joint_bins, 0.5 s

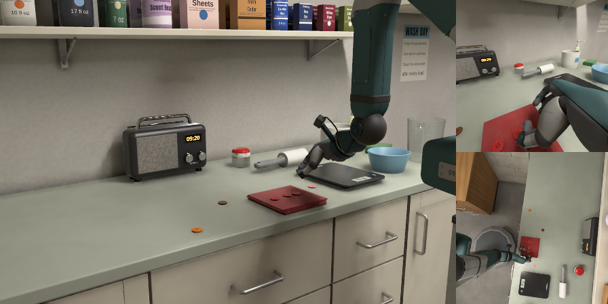R joints 92 39 140 -55 58, 83 -471 70, 49 -48 -72, -69 -72 0, 22, tips 17 21 106, 17 72 108, 6 43 73. Torso joints 723. Camera 819 350 371, -53 -82 -22, -84 54 -2

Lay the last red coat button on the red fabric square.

128 102 143 139 129 57 128 128 128 128 128 128 128 128 129 128
